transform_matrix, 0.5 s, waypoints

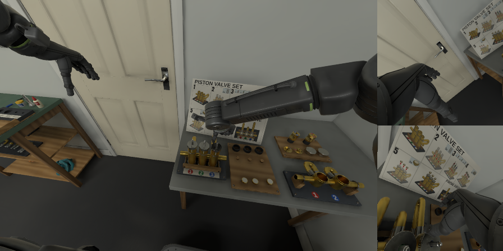R 522 -53 150, 0 0 -100, 88 -48 0, 36, tips 20 6 105, 13 72 105, 5 36 62, -8 34 55, -18 33 50. L 446 370 385, 0 0 -100, -100 0 0, 81, tips 13 10 103, 18 -89 104, 3 -90 105, -11 -90 102, -24 -88 86. Base. Camera 135 17 559, 72 11 -68, 15 -99 0
right matrix: 0.481 0.877 -0.004 0.522 0.877 -0.481 0.000 -0.053 -0.002 -0.004 -1.000 0.150; gripper: 0.036; thumb: 0.020 0.006 0.105; index: 0.013 0.072 0.105; middle: 0.005 0.036 0.062; ring: -0.008 0.034 0.055; little: -0.018 0.033 0.050
left matrix: 0.001 -1.000 -0.003 0.446 -1.000 -0.001 -0.003 0.370 0.003 0.003 -1.000 0.385; gripper: 0.081; thumb: 0.013 0.010 0.103; index: 0.018 -0.089 0.104; middle: 0.003 -0.090 0.105; ring: -0.011 -0.090 0.102; little: -0.024 -0.088 0.086
base: 0.000 0.000 0.000

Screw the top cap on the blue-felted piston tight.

right matrix: 0.306 0.952 -0.002 0.498 0.952 -0.306 0.001 -0.069 0.000 -0.003 -1.000 0.149; gripper: 0.033; thumb: 0.012 0.008 0.104; middle: 0.005 0.036 0.061
left matrix: 0.000 -1.000 -0.003 0.445 -1.000 0.000 -0.002 0.369 0.002 0.003 -1.000 0.386
base: 0.000 0.000 -0.001
